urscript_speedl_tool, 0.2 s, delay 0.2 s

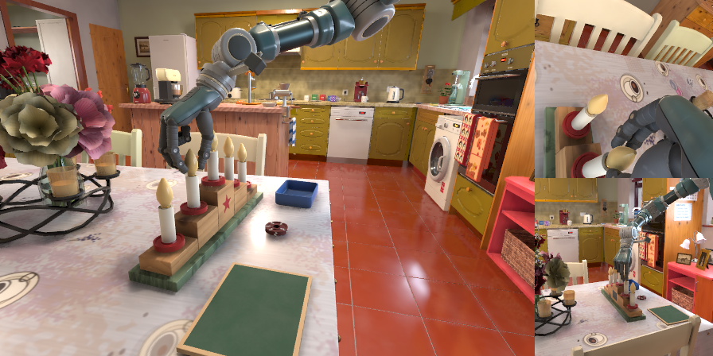R -138 129 493, 1 100 -1, -80 0 -59, 18, tips 15 28 124, 24 62 125, 6 60 125, -10 40 59, -21 40 53. Base. Camera 297, 1 30 95, 100 -2 0

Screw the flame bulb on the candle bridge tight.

speedl(in_tool([-0.003, -0.008, 0.003, 0.01, -0.02, 1.86]), a=5)
rq_move(247)
set_thumb([0.000, 0.000, 0.000])
set_index([0.000, 0.000, 0.000])
set_middle([0.000, 0.000, 0.000])
set_ring([-0.005, 0.004, -0.002])
set_little([0.000, 0.000, 0.000])
set_base([0.000, 0.000, 0.00])
